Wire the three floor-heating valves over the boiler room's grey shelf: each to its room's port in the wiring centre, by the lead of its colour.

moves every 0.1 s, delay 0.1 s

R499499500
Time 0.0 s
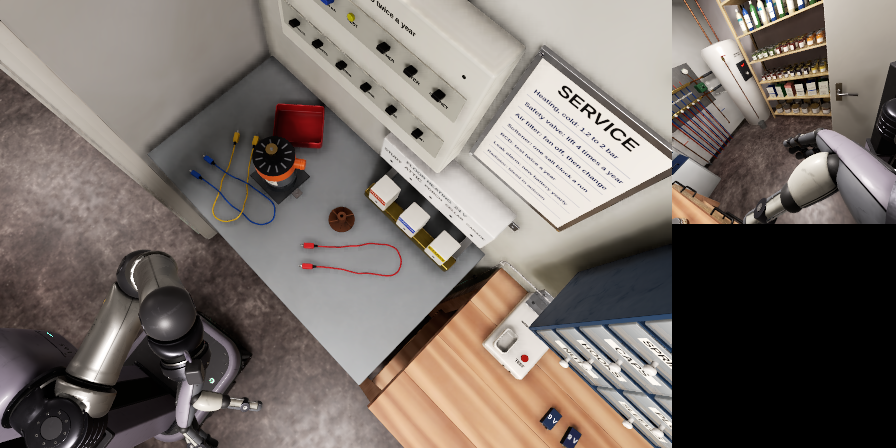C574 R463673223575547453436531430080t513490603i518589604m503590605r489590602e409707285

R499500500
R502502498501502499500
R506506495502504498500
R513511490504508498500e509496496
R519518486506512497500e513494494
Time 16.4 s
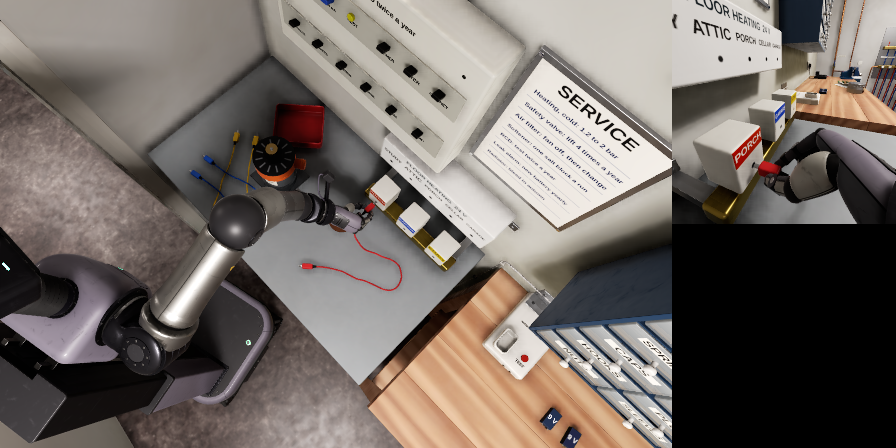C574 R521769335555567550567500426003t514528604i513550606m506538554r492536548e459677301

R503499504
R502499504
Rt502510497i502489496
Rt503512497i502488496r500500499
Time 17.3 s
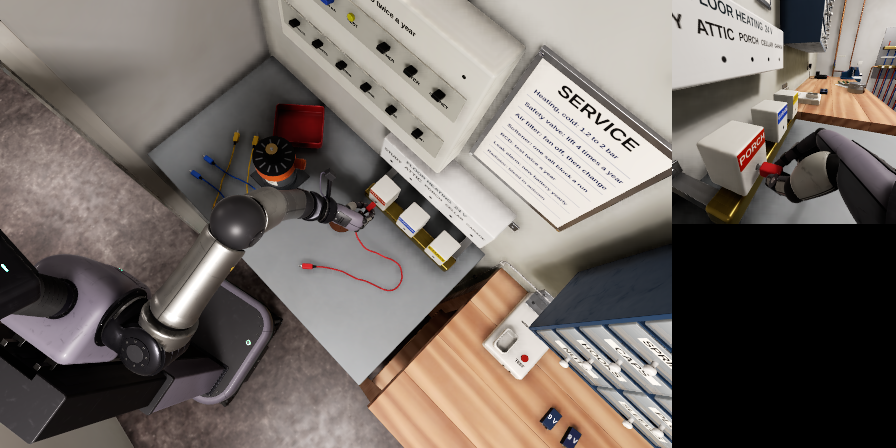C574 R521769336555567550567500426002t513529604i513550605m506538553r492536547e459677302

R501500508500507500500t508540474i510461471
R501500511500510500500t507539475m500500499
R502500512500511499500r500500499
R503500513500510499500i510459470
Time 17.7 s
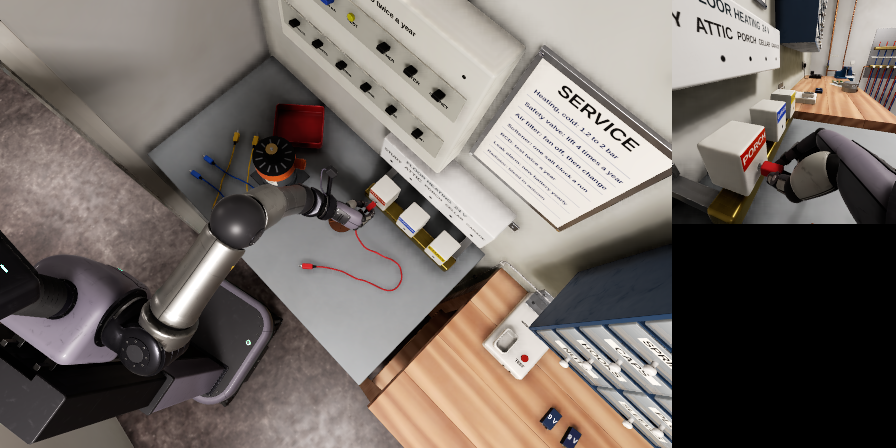C574 R521769337559567545561500420000t512532603i513551605m506538553r492536548e459680303

R504501512500508500500t508536477
R505501512500506500500t509534478i511457469
R504501510t508535476i511457470
R503500508500502500500
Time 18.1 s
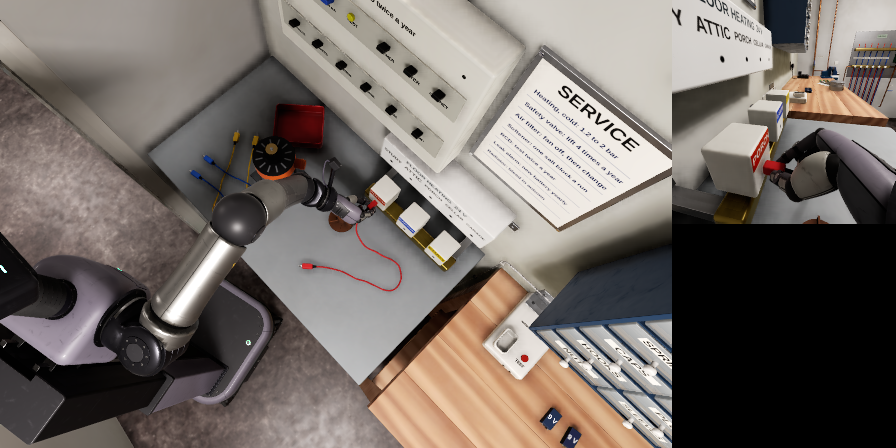C574 R522769339563567539553500415000t511536602i512555606m506538553r492536547e459682305

Rt508532478
hold
hold
hold
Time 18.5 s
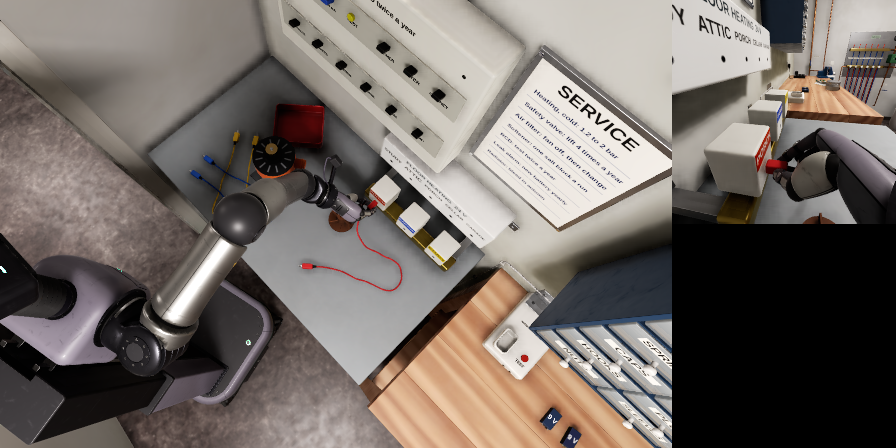C574 R522769340564567538551500414000t509538601i512557606m506538553r492536547e459683305

R500500502t508525485i510457476
R498499499t507521489i508460480
R499499498t506513494i506469487m500500502r500500502
R500499497t503496501i502488496m500499503r500498505
R500499496t502484502i500503499m499499508r500499506
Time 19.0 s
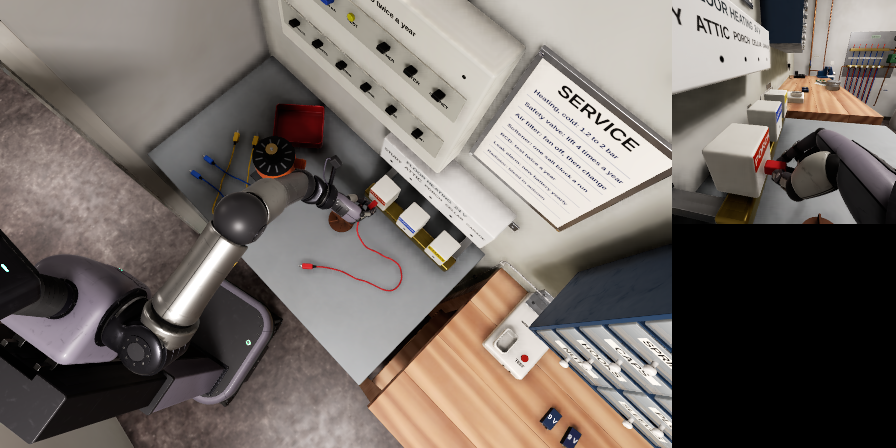C574 R522769339564567538551500414000t510535602i512555606m506538553r492536548e459682304

R500498495t503483502i500506499m499499505
R494493491t502484502i500507500r500499505
R488486486500499499500t501493501i500504500m500500502r500499503
R484479482501493499500t500499500i500501500e489471490
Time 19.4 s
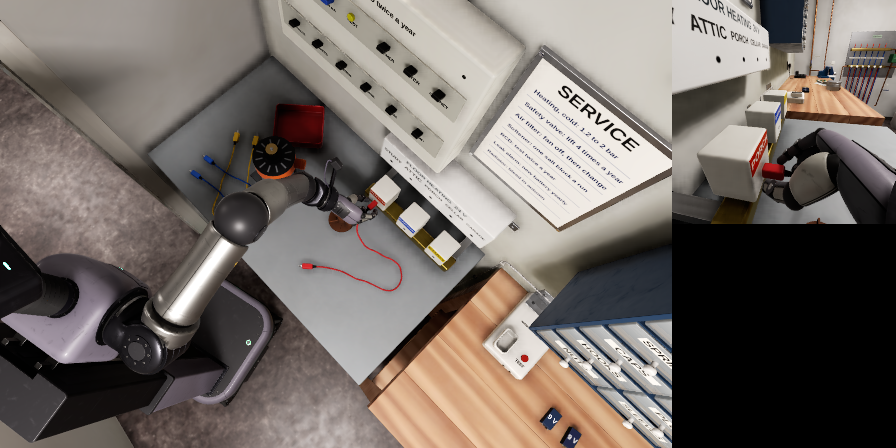C574 R522768337563567538552500414018t513518605i513560605m505536559r492534554e459679303

R484476481501487499500m500500502e487465486
R486480479500481499500m500500502
R488486479500478499500
R488496478500476499500
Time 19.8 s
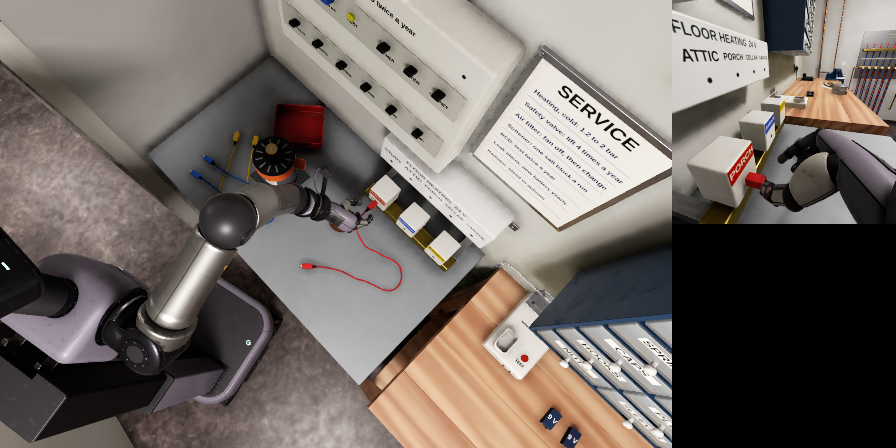C574 R517761331558566548564500423017t513518604i513561605m505536561r492534555e455669298

R486503477501476500500
R485508477501475500500
R484509478501475500500
R484509480501475500500
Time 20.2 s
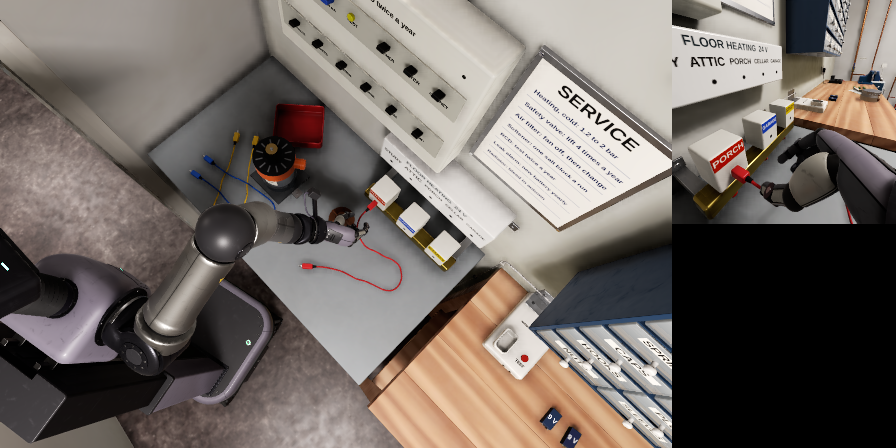C574 R513762324544565562582499443017t513518604i513561605m505536562r492534555e460666291

R484510482501475500500
R485510483501474500500
R486509484501474500500
R487508485502474500500
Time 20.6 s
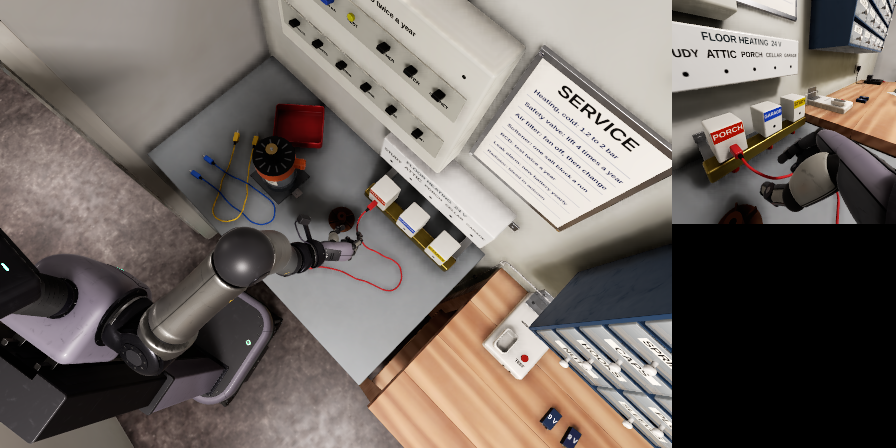C574 R508765319525565572595500467017t513518604i513561605m505536562r492534555e467667281

R487508486502475500500
R488508486501475500500
R488508487501475499500
R489508487501474500500
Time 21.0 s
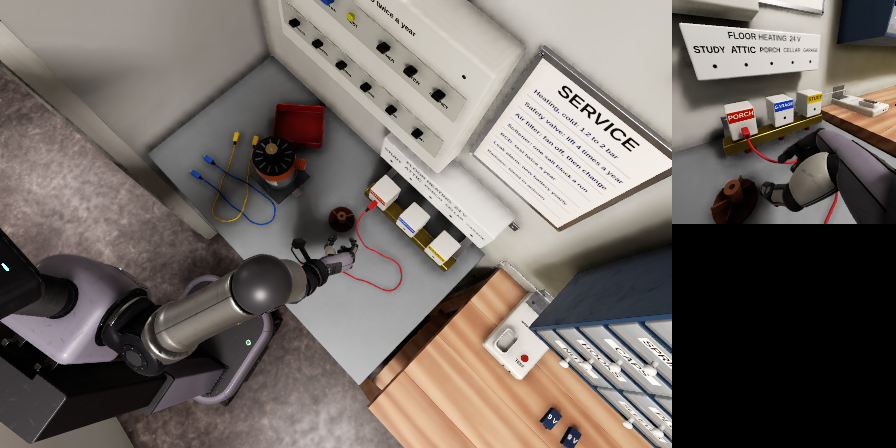C574 R504768314504563577600500495017t513518604i513561605m505536562r492534555e473670271

R489508488501474500500
R490508489501474500500
R490508489501475500500
R491508490501475500500
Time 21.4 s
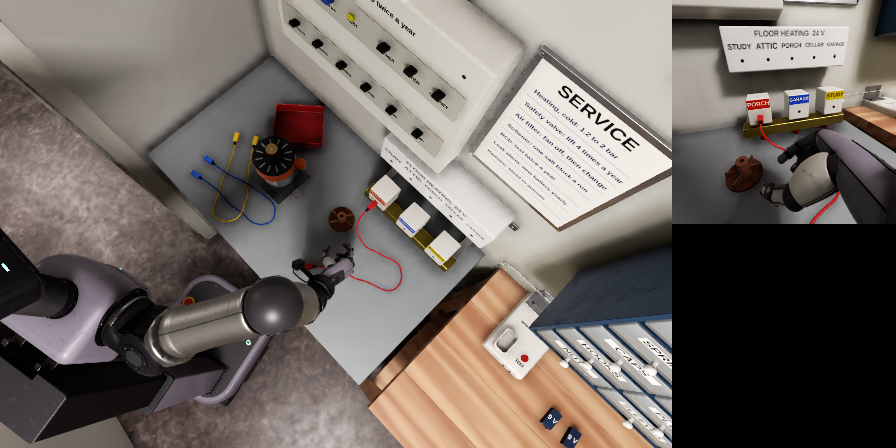C574 R500771310482562576597500523017t513518604i513561605m505536562r492534555e477673265

R491507491501475501500
R492507492501475501500e507513501
R492507493501475501500
R492508494501475501500
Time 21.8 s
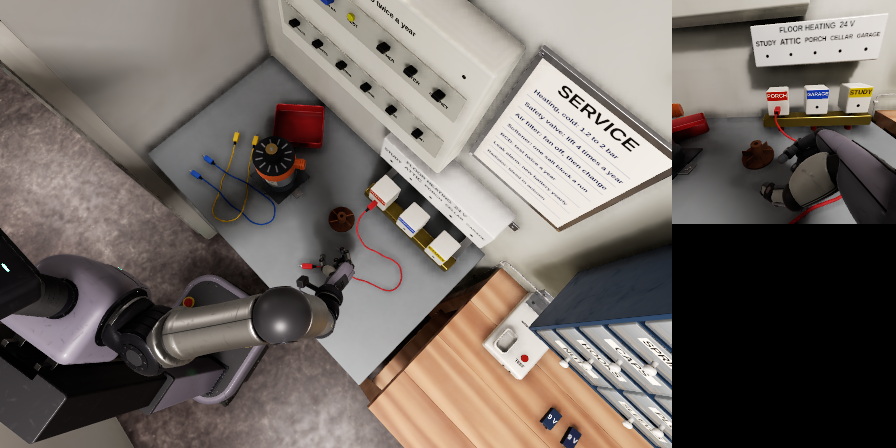C574 R497773307462561569587500549017t513518604i513561605m505536562r492534555e479677264

R492508495501474501500
R492508496500474501500
R493508496500475501500
R493507497500475500500
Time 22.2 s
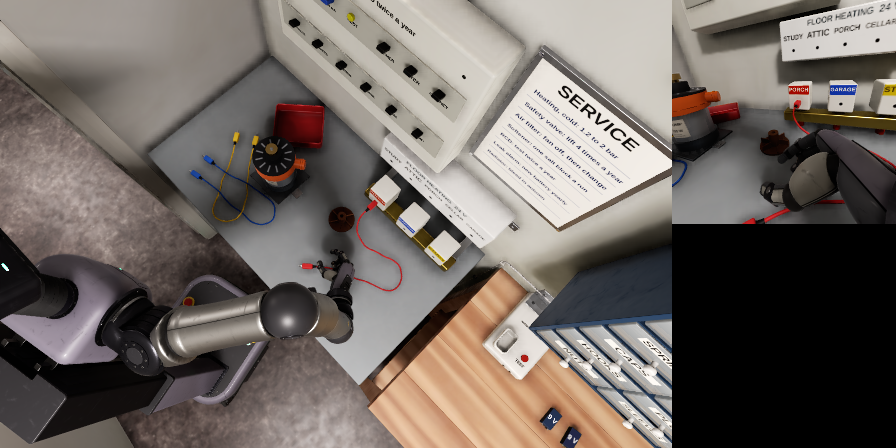C574 R494776305443560556570500571017t513518604i513561605m505536562r492534555e481683267

R493507498501475501500
R493507499501475501500
R493508499501475501500
R493508499500475501500
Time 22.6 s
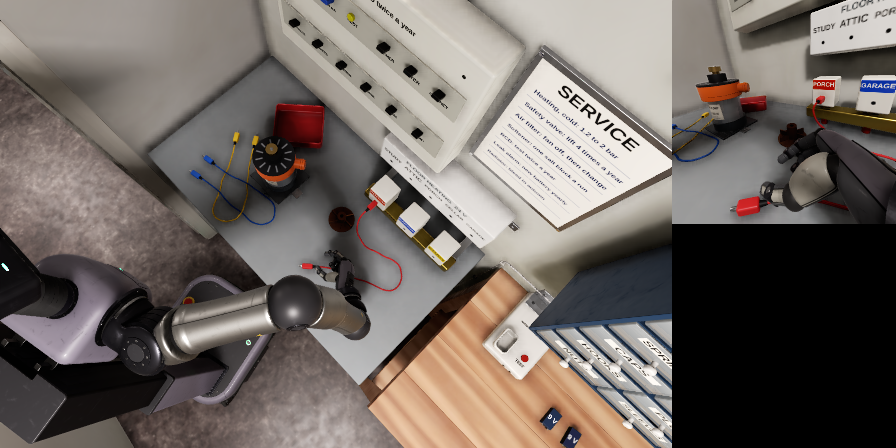C574 R492779304429559538548500588017t513518604i513561605m505536562r492534555e483689271

R493507500500476501500
R494507501500477501500
R494506501500480501500
R495505501500482501500
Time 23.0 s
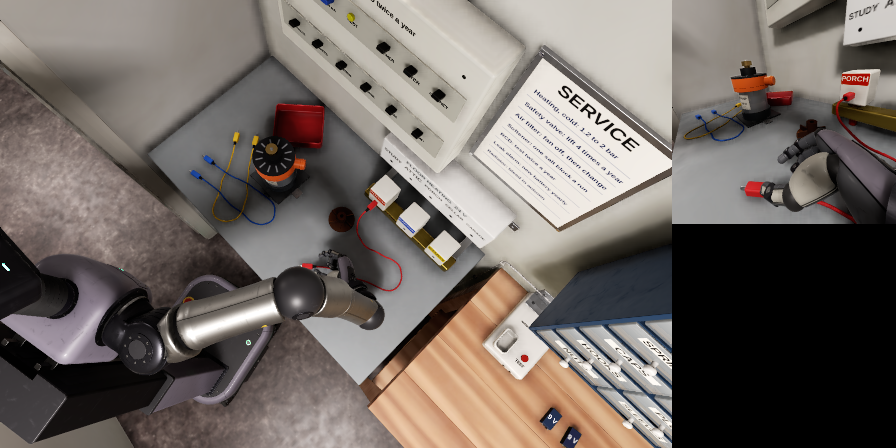C574 R490781303421558518523500597017t513518604i513561605m505536562r492534555e483696276

R495504501500486501500
R495505501500490500500
R494506501500494500500
hold
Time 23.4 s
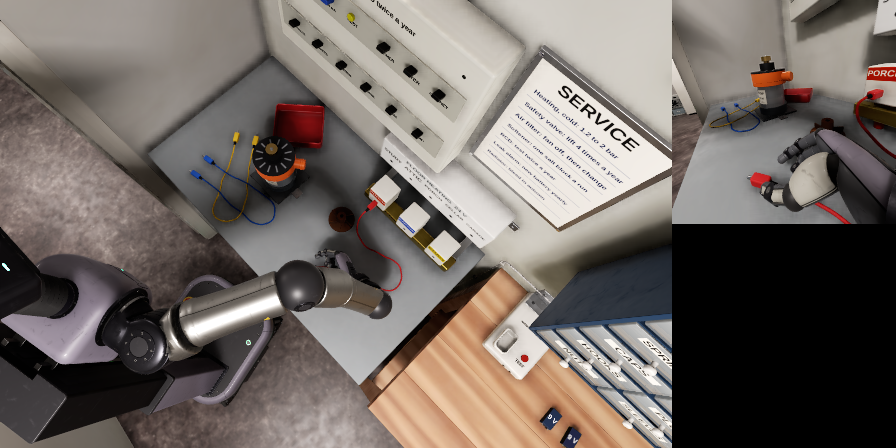C574 R489783303418557506507501600017t513518604i513561605m505536562r492534555e483700279

hold
hold
hold
R494504500
R489509500t500503500i500496500e501503498
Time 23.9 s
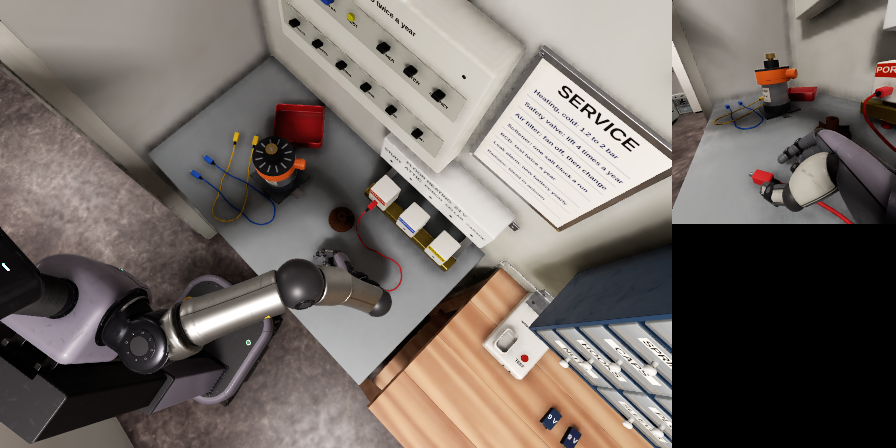C574 R488784303418557504506500600017t513518604i513561605m505536562r492534555e483700279

R488511500i500497500
R490510500t500508499i501492499m500500498r500500498
R494507499t500504500i500495500m500501500r500500501
Rt500503500r500500501
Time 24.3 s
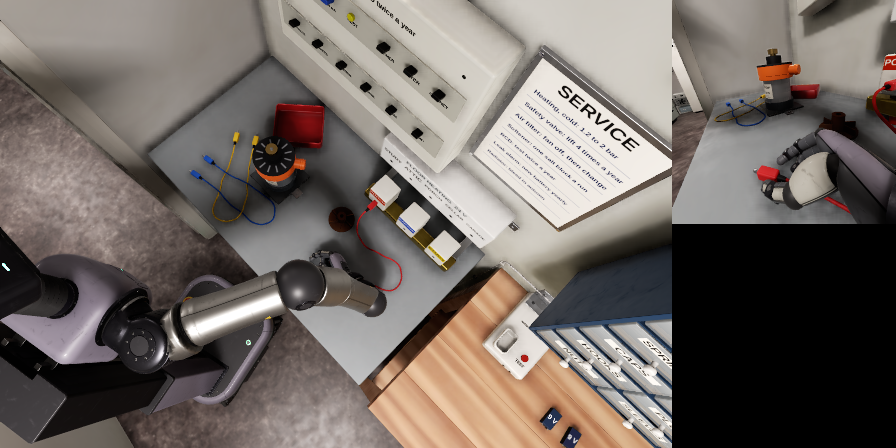C574 R485787303418557504506500600010t513523604i513555605m505536561r492534554e483702279

R498502500t500502501i500497501r500500501
Rt500503500i500496500m500500501
R499501501500499500500t499504500i500495500
Rt499505500i500494500
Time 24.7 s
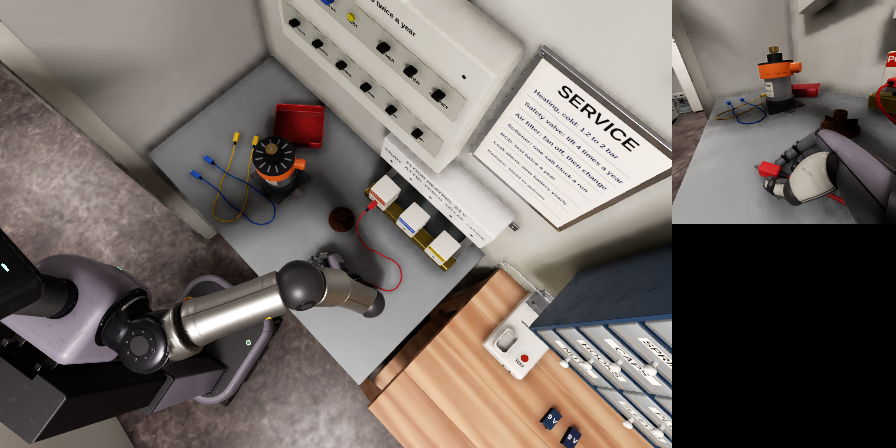C574 R484788303418558505506500600005t513526604i513551606m505537562r492533555e483702279

R499497500t500501500i500498500
R500492500500500500500t501509498i502490497m500500499r500501499
R501482500t501516494i503483493m500500497r500500498
R501474500t501515496i502485495
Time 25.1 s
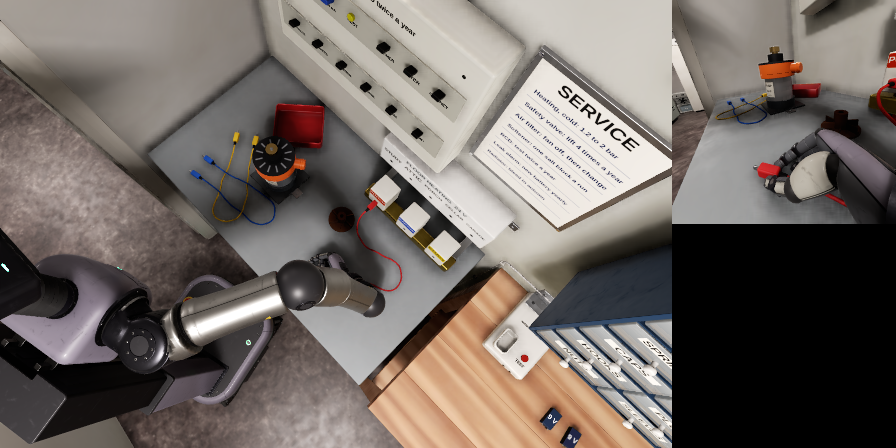C574 R485787303418558504505500600003t513527605i513549606m505537562r492534555e483700279

R501473500t501510497i502490497m500500497r500500498
R500478500i502490497m500500497r500500498
R500486500r500500498
Rm500500497r500500498
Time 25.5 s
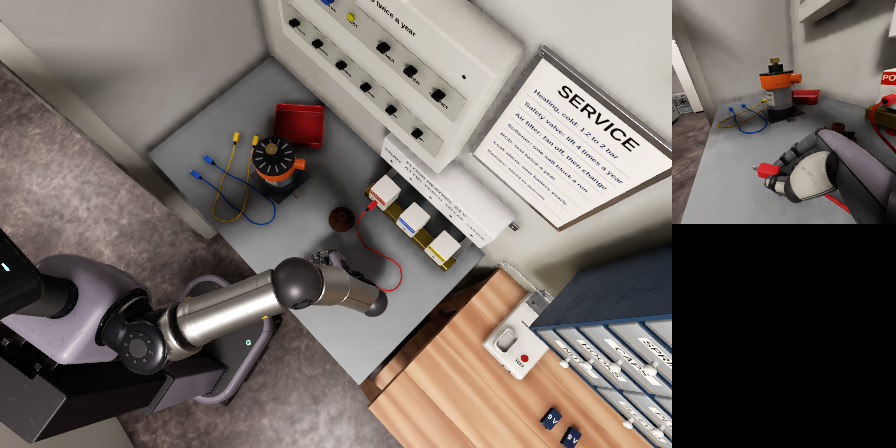C574 R485780303418558504505500600003t513527605i514549606m505537558r492534552e482694279

hold
Rm500500498r500500498
hold
Rm500500498r500501498
R499499500500503500500
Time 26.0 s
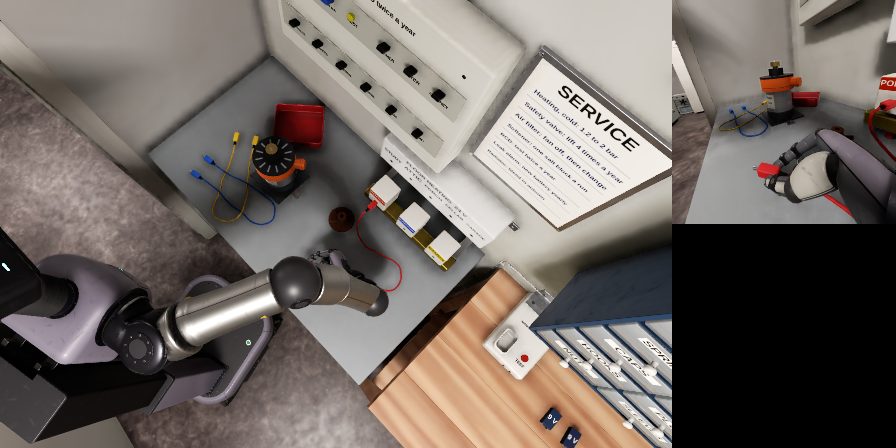C574 R485778303418558504505500600003t513527605i514549606m505537555r492534549e482694279

R499498499500507499500
R499496498500514498500
R499494498500519497500r500501499
R500493498500523497500e500480481
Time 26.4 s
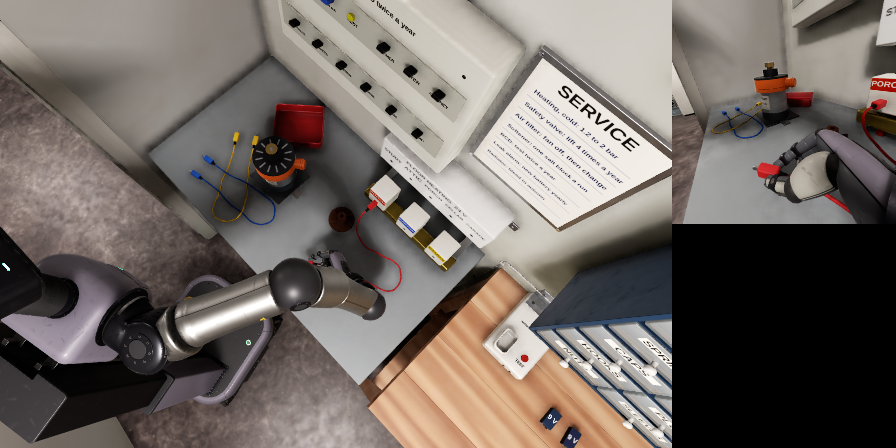C574 R486778303420559514517500599003t513527605i514549606m505537554r492535548e481690276

R500492498500524497500
R501492497500525497500
R501492498500525497500
R502492498500526497500
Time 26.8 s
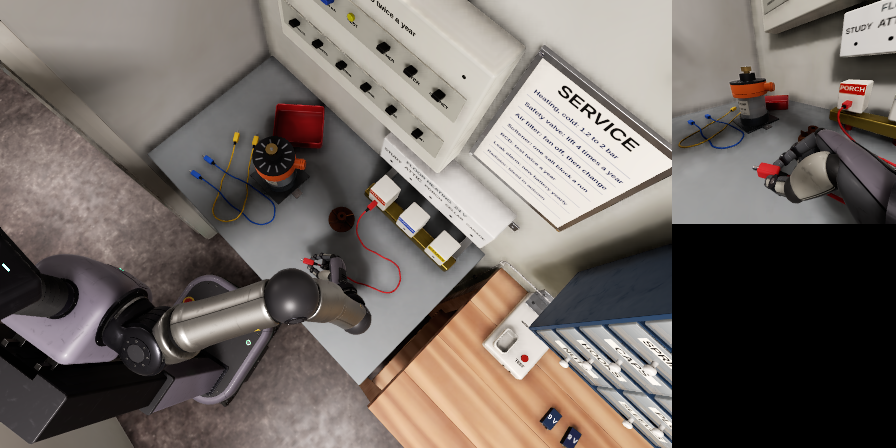C574 R486776303429561535543498590003t513527605i514549606m505537554r492536548e481683270

R502492499499526498500
R502492499499526498500
R503492499499525498500
R504491499499525498500
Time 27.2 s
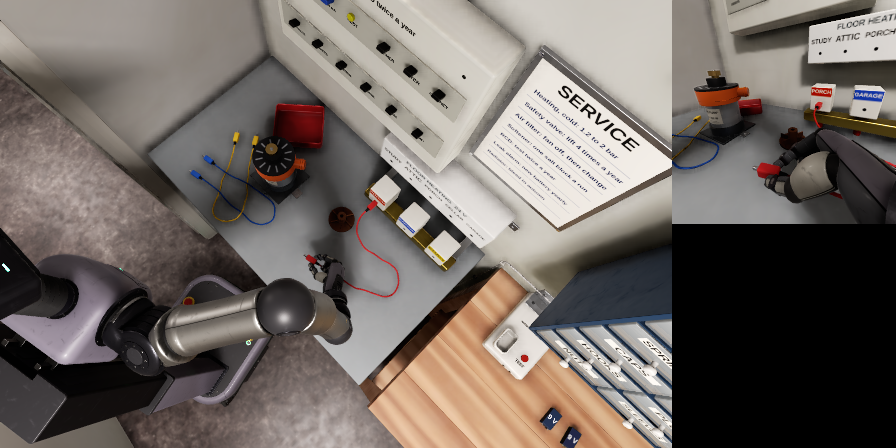C574 R488773303444563553567498574003t513527605i514549606m505537554r492536548e479677266

R505491500499525498500
R506491500499526498500
R506491501499526499500
R507491501499526499500
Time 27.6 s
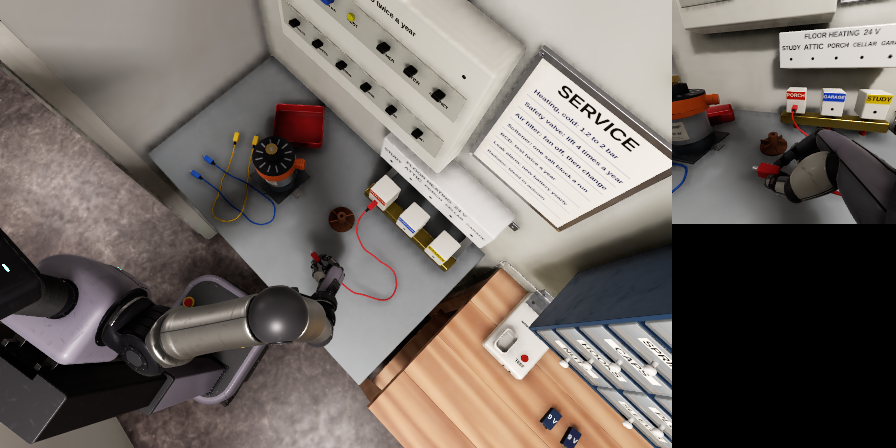C574 R491771303462565566586497552003t513527605i514549606m505537554r492536548e477672263

R508491501499525499500
R510490502499525499500
R511490502500526500500
R513489503500526500500
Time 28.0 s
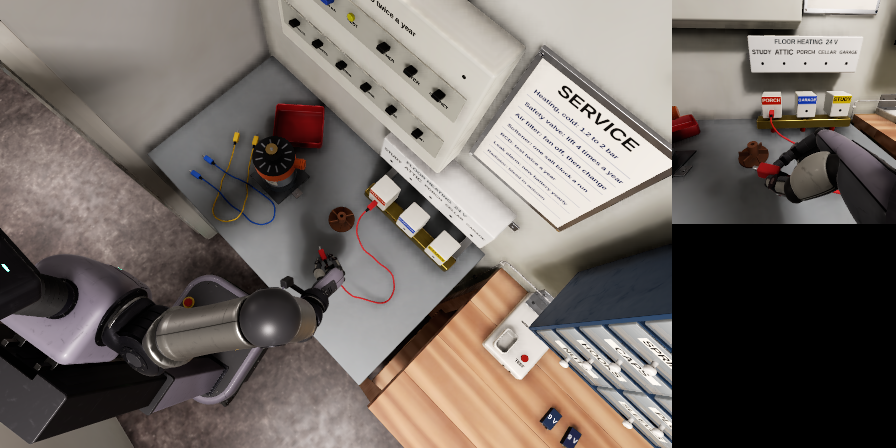C574 R495768304483566573597497526003t513527605i514549606m505537554r492536548e474669262

R514489503500526500500
R516488504500526500500
R518487504501526500500
R522487505501526500500
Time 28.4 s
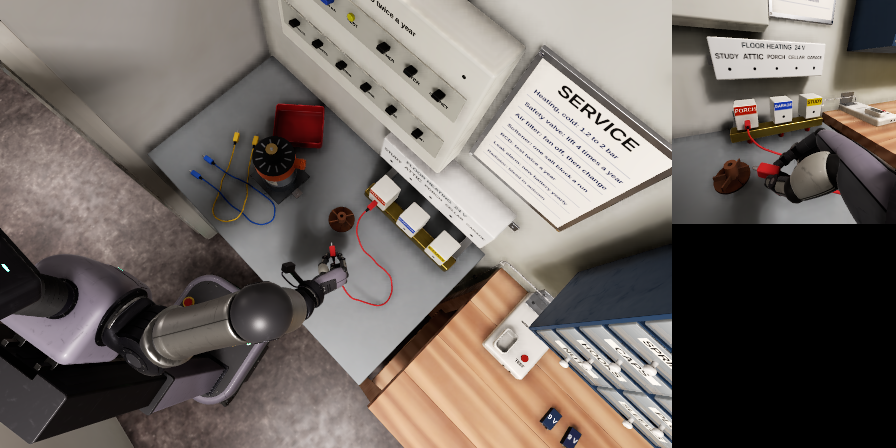C574 R501764305504565576600497497003t513527605i514549606m505537554r492536548e471665265

R525487506501526501500
R529487508501526501500
R534486510502526500500
R539486512502526500500
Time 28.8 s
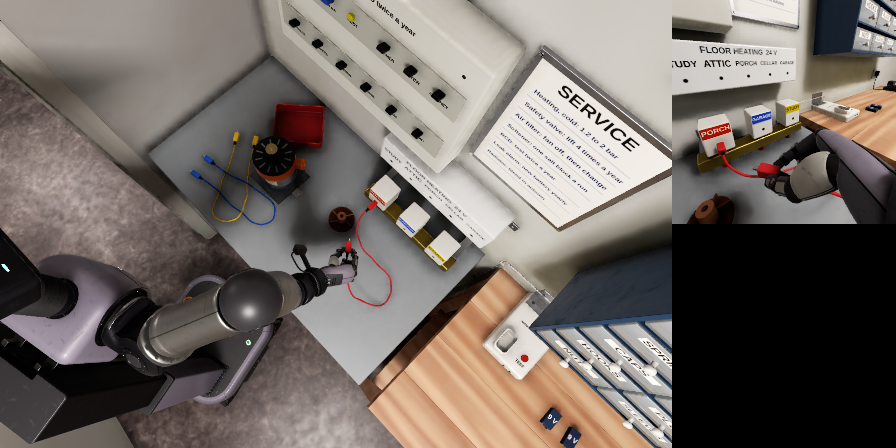C574 R511760307525564572595498469003t513527605i514549606m505537554r492536548e468662270

R546487514502526500500
R551484517502526500500
R554480520502525499500t501511497i501488496m500501499
R549471522503522499500t502513496i502486495
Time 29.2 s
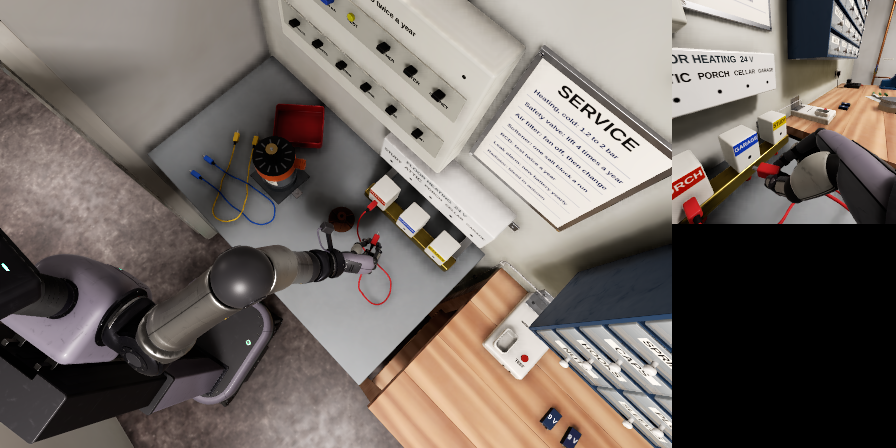C574 R528755312545563563582499443003t512527605i514549606m505537554r492536548e464663279

R539462521503519499500t502515495i502485494
R528458520502515499500t502517494i503483493r500501499
R520459520502512499500t501511497i501489496
R517467520501509500500t501510497i501491497
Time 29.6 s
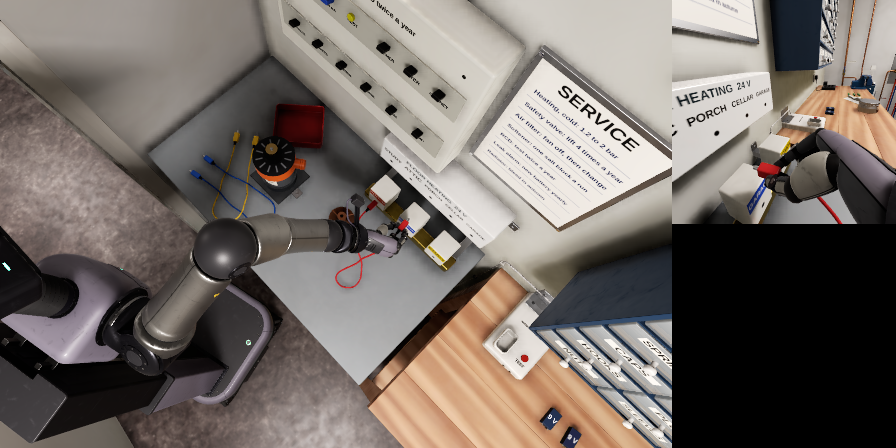C574 R539744318557561555570499429003t513527605i513549606m505538553r492536547e456661289

R516476520501507500500
R515486517
R512492513i502490497r500499501
R508496509
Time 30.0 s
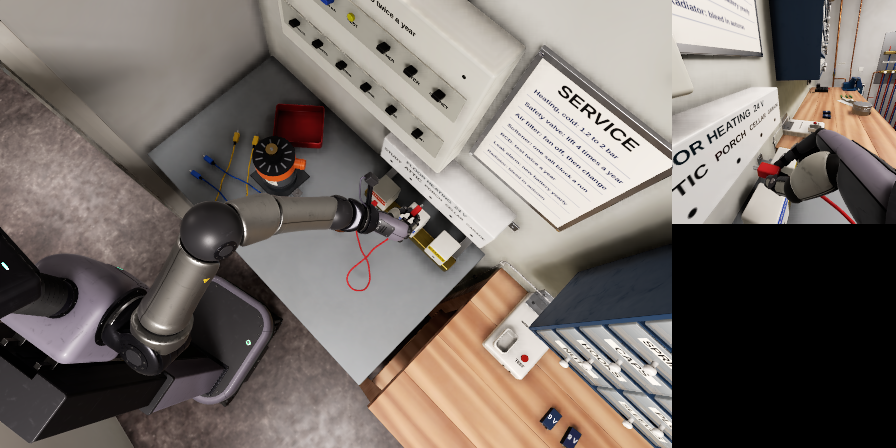C574 R545738324560561552566500425003t513527605i513549606m505538553r492536547e453663294

R503498505500501499500
hold
hold
hold
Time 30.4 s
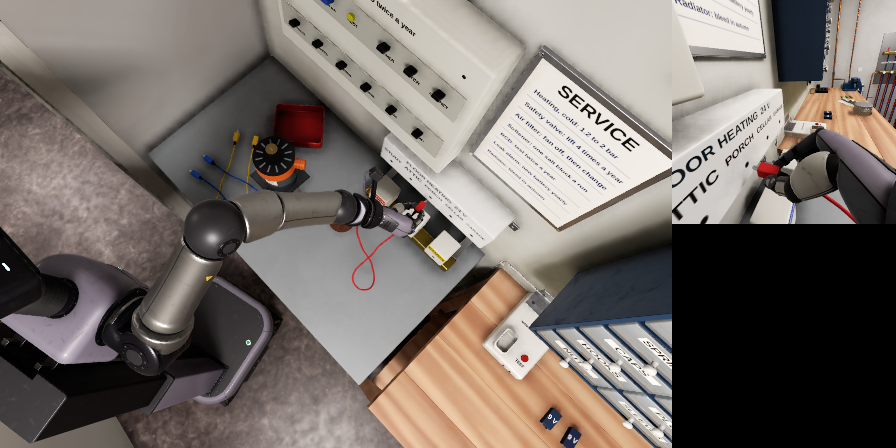C574 R546738325561561552565500424003t513527605i514549606m505538553r492536548e453664295

hold
hold
hold
hold
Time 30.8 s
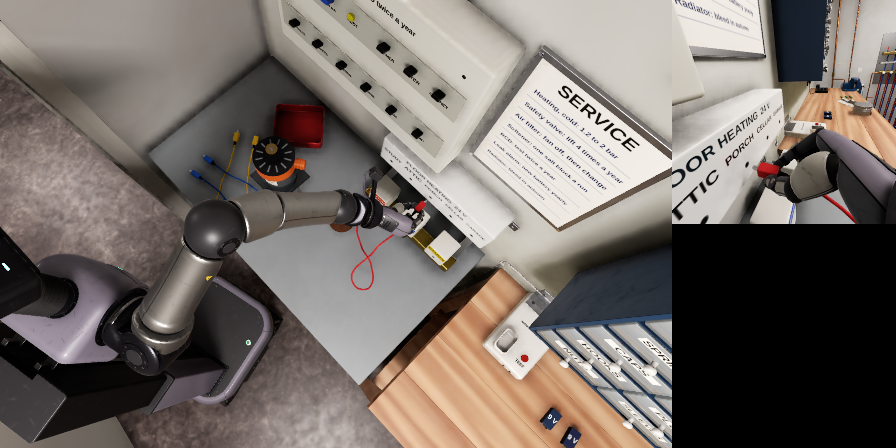C574 R546738325561561552565500424003t513527605i514549606m505538553r492536548e453664295

R499498500
hold
R500498500500501501500
R502497502497502503500
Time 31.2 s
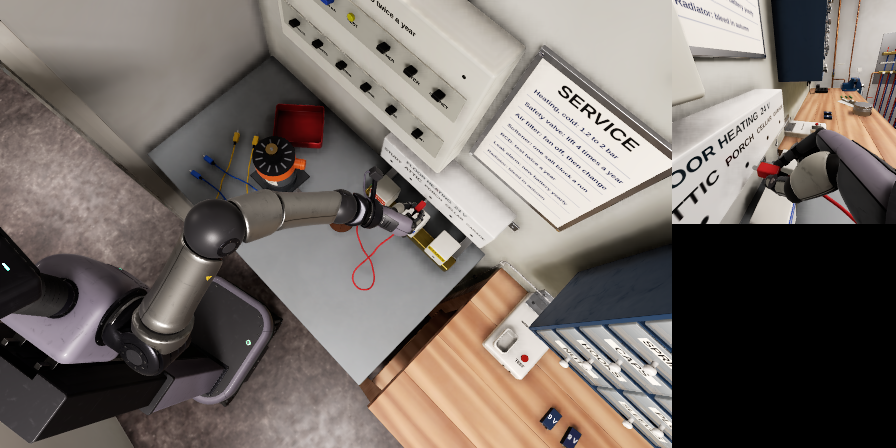C574 R546737325561561551565500424003t513527605i514549606m505538553r492536548e453664295

R503497505496503504500e500504504
R503497506e501505505
R503498505e501505504
R503499504
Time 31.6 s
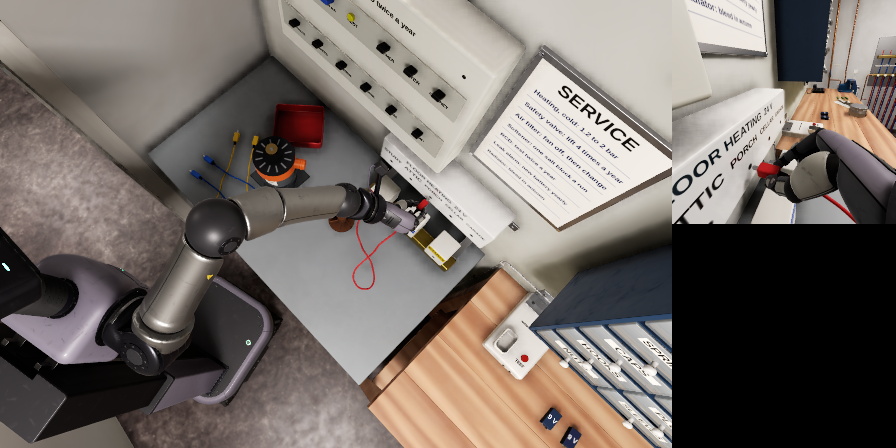C574 R548737326560565548563499422003t513527605i514549606m505538553r492536548e453665296

R503499504
R503499504
R502499504
R502499504t502511497i501488496
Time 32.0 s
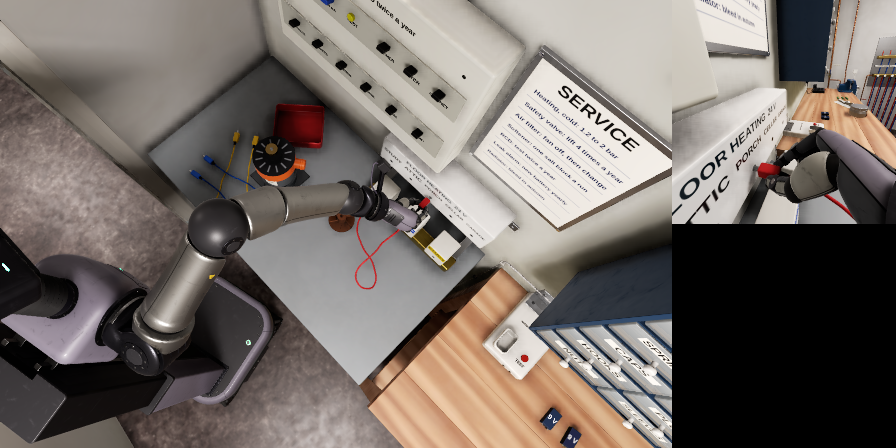C574 R549737327560565548563499422003t512528605i514549606m505538553r492536548e455666296

Rt503513497i502486495
Rt503514496i502484494r500501499
Rt504516495i503483493
Rt504517494i503481492
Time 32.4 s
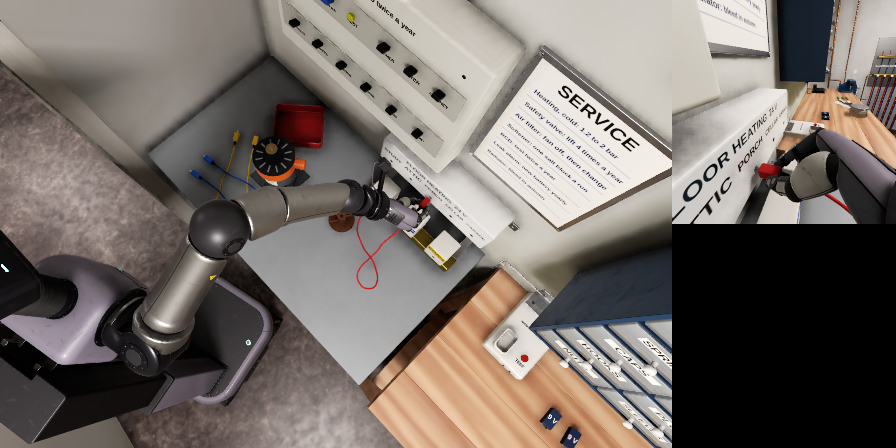C574 R549737327560565548563499422003t511528605i513549606m505538553r492536547e455666296

Rt505520492i504478490
R500500504500503500500t506532483i505468480m500500501r500499501
R499500507500506500500t509541474i501461471
R499500509500509500500t510541473i506460469
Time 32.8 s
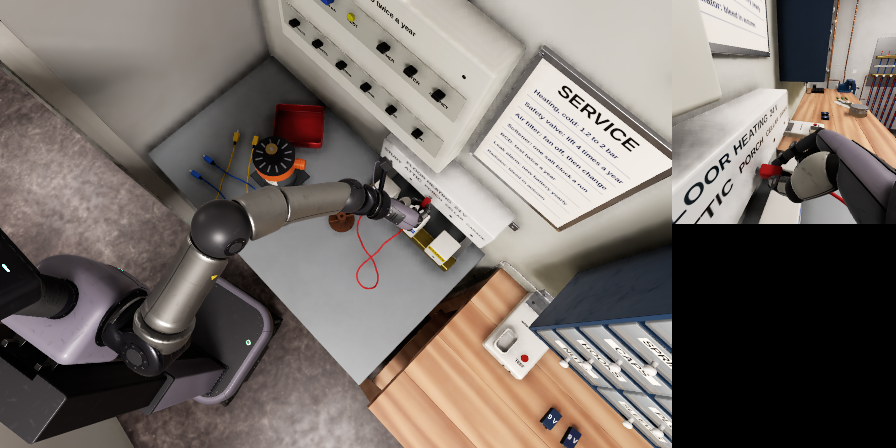C574 R550737328561564546561499420001t508530604i515548606m505538554r492536547e455667296

R499501511500510500500m500500499
R500501512500510500500t512539474r500501499
R501502513500509501500t513537476
R502502513500507501500
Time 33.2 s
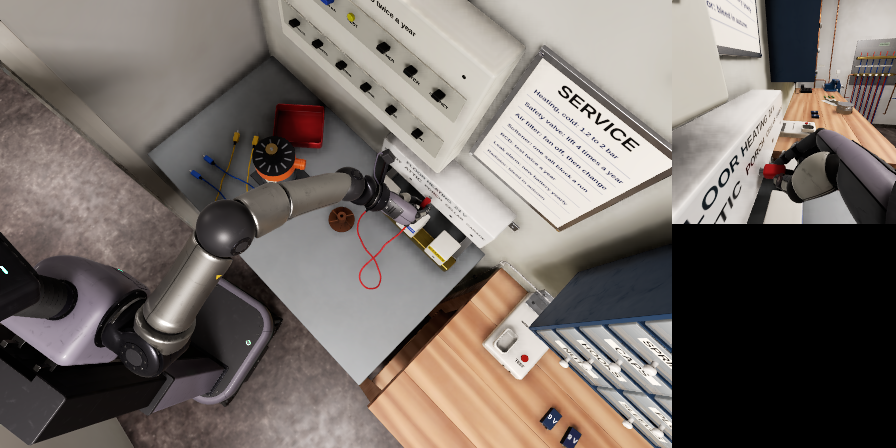C574 R550736329566564538551499414000t505536601i514553606m505538553r492536547e457670298

R502502512500505501500t513532479i509455467
R501502510t514530481i509454468
R499500507500501500500
R498500506
